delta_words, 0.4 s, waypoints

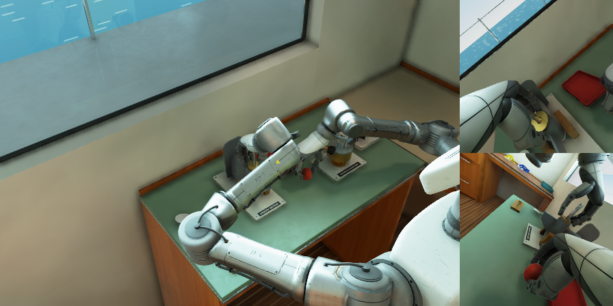R 240 1056 1086, 0 100 0, -94 0 -35, 28, tips 15 29 134, 26 74 135, 6 73 135, -11 46 60. L 59 966 1038, -1 100 1, 50 1 -87, 45, tips 14 -20 134, 25 -82 136, 6 -81 135, -11 -78 131. Camera 1123, -1 66 75, 100 2 0

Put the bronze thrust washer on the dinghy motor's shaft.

R right 0 close 15t498511497i500496499m500494498r500500500 L up 9 near 1 tipnear 1 open 10t499505500i500495500m500495500r500491500
